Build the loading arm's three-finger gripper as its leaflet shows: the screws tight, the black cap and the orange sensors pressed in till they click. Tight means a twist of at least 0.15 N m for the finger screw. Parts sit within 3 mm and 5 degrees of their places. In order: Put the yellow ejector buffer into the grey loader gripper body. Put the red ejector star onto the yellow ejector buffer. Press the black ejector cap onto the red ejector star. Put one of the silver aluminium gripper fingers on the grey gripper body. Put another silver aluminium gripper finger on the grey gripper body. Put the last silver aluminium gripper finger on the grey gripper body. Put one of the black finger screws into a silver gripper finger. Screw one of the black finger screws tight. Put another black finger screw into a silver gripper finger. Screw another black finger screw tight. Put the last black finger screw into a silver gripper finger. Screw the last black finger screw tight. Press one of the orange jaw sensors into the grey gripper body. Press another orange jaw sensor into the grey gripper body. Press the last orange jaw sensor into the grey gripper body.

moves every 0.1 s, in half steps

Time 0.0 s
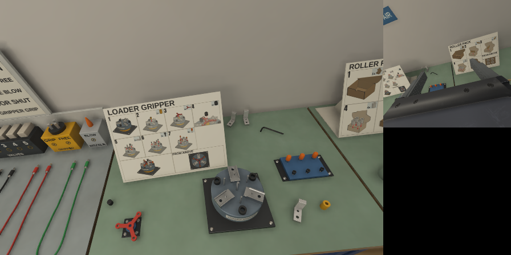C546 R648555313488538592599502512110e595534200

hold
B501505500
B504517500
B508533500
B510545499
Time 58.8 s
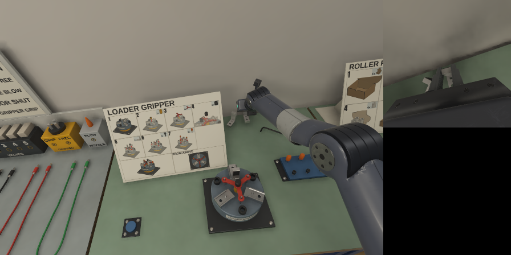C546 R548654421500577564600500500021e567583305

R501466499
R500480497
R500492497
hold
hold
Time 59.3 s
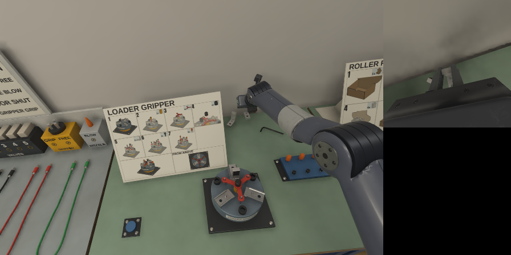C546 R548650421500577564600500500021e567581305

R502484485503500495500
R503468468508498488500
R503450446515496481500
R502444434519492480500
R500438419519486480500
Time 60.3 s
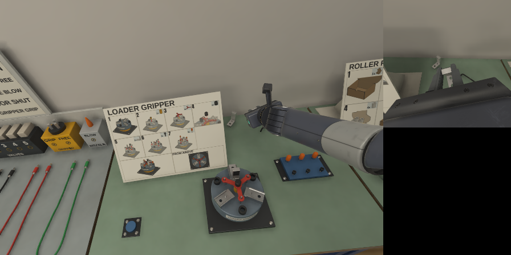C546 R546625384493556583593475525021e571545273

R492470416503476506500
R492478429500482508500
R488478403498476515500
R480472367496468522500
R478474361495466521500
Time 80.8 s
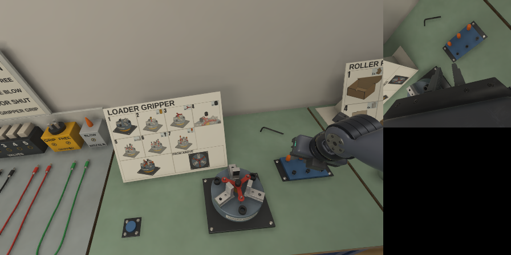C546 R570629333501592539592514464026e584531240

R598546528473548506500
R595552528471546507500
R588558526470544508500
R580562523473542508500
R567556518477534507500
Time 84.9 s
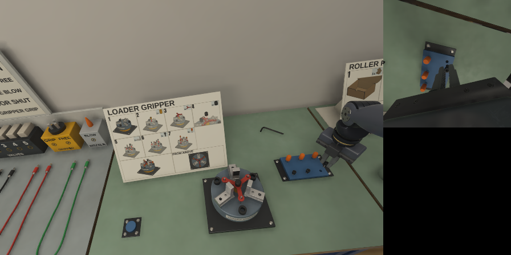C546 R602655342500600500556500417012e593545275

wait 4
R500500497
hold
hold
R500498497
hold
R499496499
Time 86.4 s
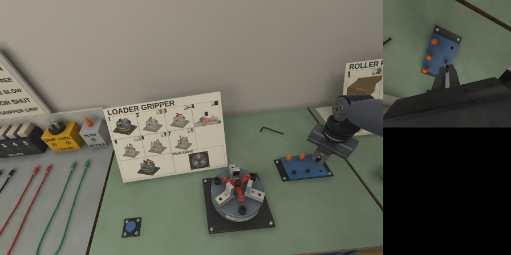C546 R592647341500600502569501427012e589541270

R420452491503462500500
R414452491503462500500
R411454491503462500500
R411458491503460500500
R410462490501458501500
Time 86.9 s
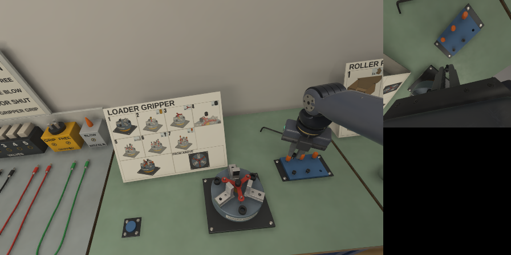C546 R566634339500600505592502460012e581538262

R410466490501460501500
R408468491501460501500
R408474491500460500500
R406480491500460500500
R404490489500462500500
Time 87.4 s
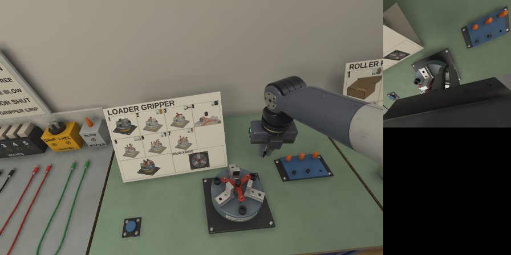C546 R540627337498600505600502497012e573538261

R406498488497462500500
R416508490496464498500
R430518493496470498500
R449520494496480498500
R466518495496486498500
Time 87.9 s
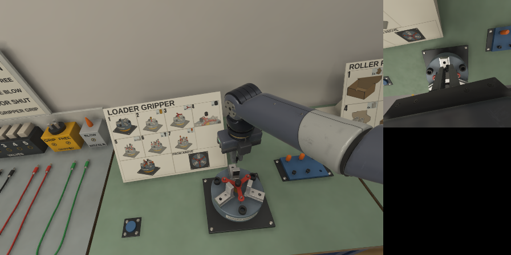C546 R522630335500600501597500523012e563543266

R486516496
R497518497
R503512497
R503508500
hold
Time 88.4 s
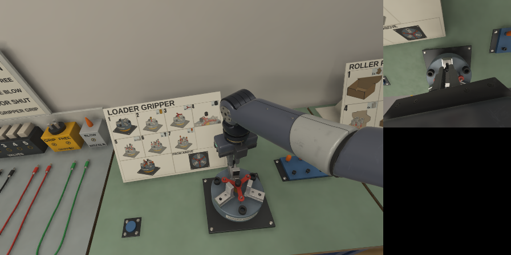C546 R520634335500600500597500526012e561544267

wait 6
R504498499
hold
hold
hold
R500500497
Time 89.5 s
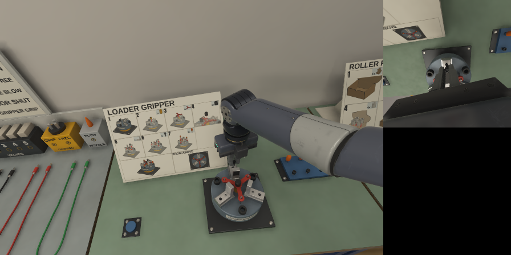C546 R520634335500600500597500526012e561544268

R500502494
R502504496
R503506497501500501500
R503508500
R501508499
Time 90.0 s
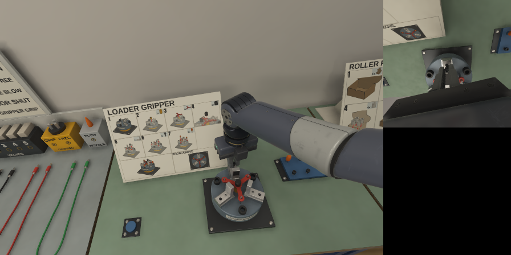C546 R520636335499600501597500526012e561544268

R501512499
R501518499
R503516500
R504508499
R503502497
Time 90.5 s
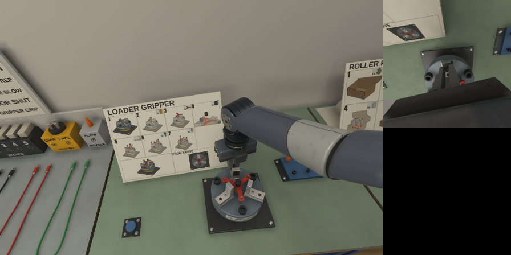C546 R520640335499600501597500526012e560545269

hold
hold
R503500497500548500500
R503500497500598500500
R503500497500616500500
R503500497500618500500
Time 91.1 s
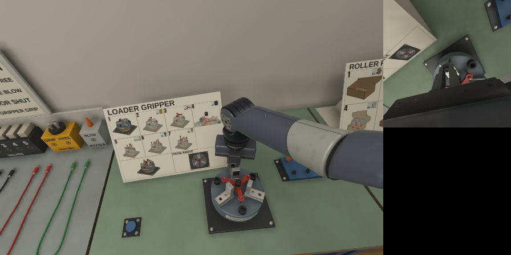C546 R520640335500600501595501469012e560545269

R503500497500618500500
R503500497500618500500
R503500497500618500500
R501500499500620500500
R501500499500620500500
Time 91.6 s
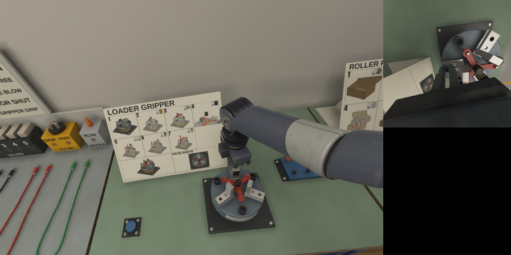C546 R520640335500600501525500403012e560546269

R501500499501618499500
R501500499501618499500
R501500499501620501500
R501500499501620501500
R501500499500620500500
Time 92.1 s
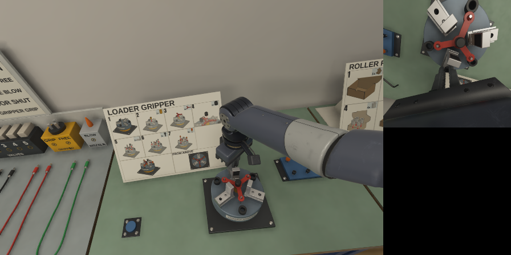C546 R520640335501600500417500444012e559546269

R501500499500618500500
R501500499503618500500
R501500499503618500500
R501500499500618500500
R501500499500620500500
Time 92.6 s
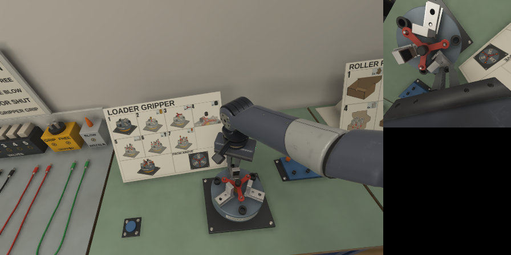C546 R520640335500600499408501539012e559546270

R501500499501620501500
R501500499501620501500
R501500499500620500500
R503500497500620500500
R503500497501618499500
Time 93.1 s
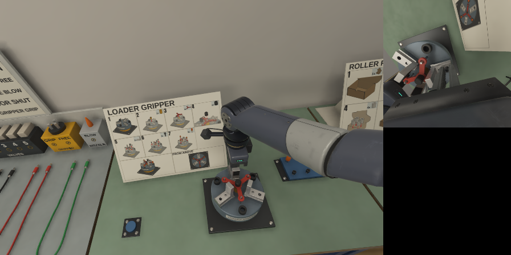C546 R520640335499600499506501600012e560546269

R503500497501618499500
R503500497500610500500
R503500497500572500500
hold
hold
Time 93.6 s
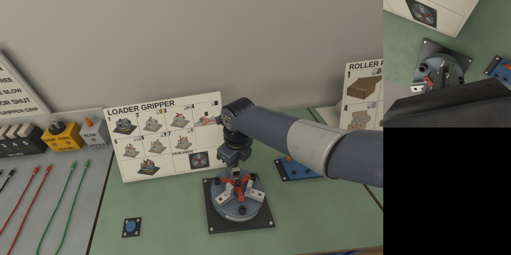C546 R520640335499600500573501569012e560546269

R503500497500500500500
R503500497500492500510
R503498497500454500505
R501498499500412500500
R500496500500392500500
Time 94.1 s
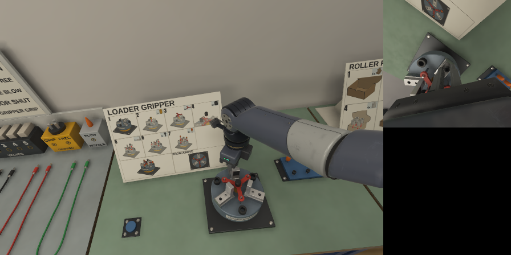C546 R520640335499600500546500589017e560546269

R501496499500388500500
R501496499500386500500
R501496499500388500500
R501498499500388500500
R503498500500388500500
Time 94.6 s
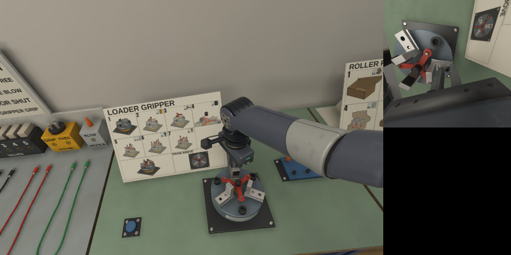C546 R520640335500600500455500589017e560546269

R503498500500388500500
R501498499500386500500
R503498497500386500500
R503498497500388500500
R503500500499388501500
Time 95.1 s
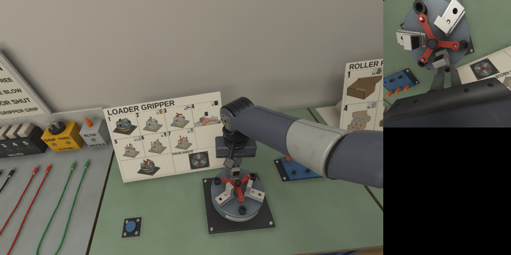C546 R520640335500600500400500494017e560546269

R501500499497388500500
R501498499500388500500
R501498499500388500500
R503498497500390500500
R501498499500388500500
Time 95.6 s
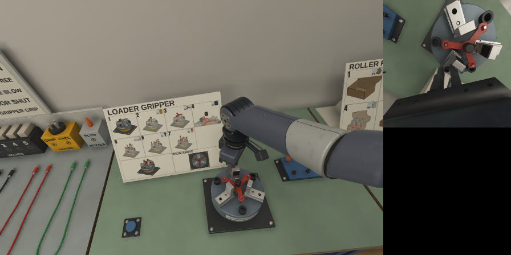C546 R520640335500600500455500411017e560546269

R501498499500388500500
R501500499500388500500
R503500497500386500500
R503498497500388500500
R503498500500388500500
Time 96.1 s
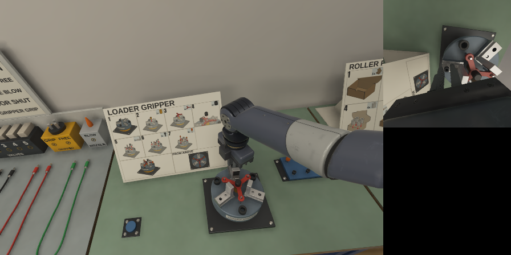C546 R520640335500600500546500411017e560546269

R503498500499388501500
R501498499497386500500
R501498499500388500500
R501498499500388500500
R503498497500404500483
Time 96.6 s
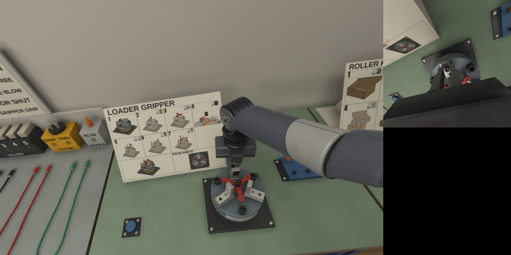C546 R520640335500600500600500506017e560546269

R501498499500482500500
R501498499501566501500
R501498499501604501500
R501498499500612500500
R501498499500612500500
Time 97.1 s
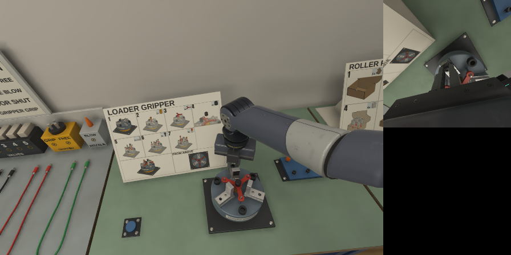C546 R520640335500600500592500461012e560546269

R503498500501614499500
R503498500501614499500
R504498499503612500500
R503498497501614501500
R503498497500614500500
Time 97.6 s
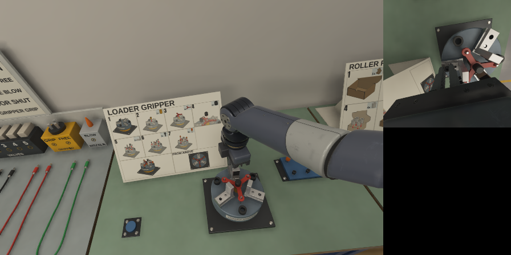C546 R520640335500600500511500401012e560546269

R503498497500612500500
R503498497500610500500
R503498497500612500500
R503498497500614500500
R503498497500614500500
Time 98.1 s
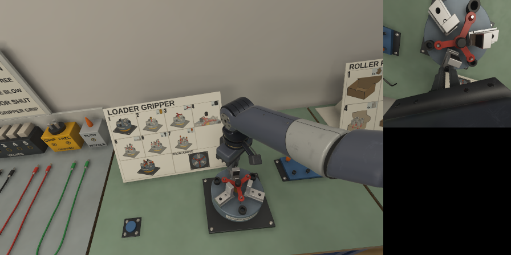C546 R520640335500600500419500441012e560546269

R503498497500614500500
R503498497500614500500
R503496497500612500500
R502496496500612500500
R502496496501612499500
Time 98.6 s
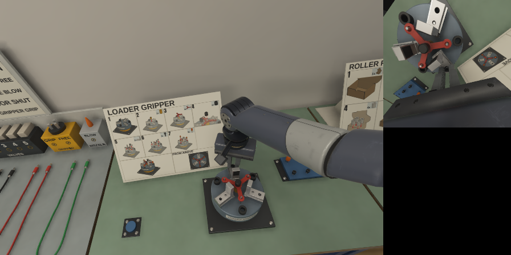C546 R520640335500600500405500532012e560546269

R502496496501612499500
R502496496500612500500
R502496496501612501500
R500496497501614501500
R500496497500612500500
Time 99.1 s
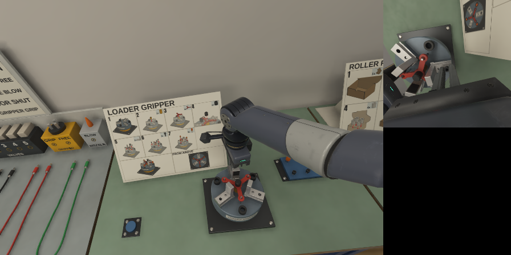C546 R520640335500600500491500600012e560546269

R500496497500612500500
R501496499501614501500
R501496499501606501500
R501496499501566499500
R501496499501524499500
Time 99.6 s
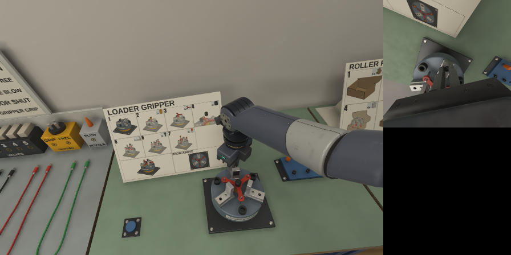C546 R520640335500600500573500568012e560546269

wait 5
R501494499
hold
hold
R501494499501452501510
R501494499499406501505
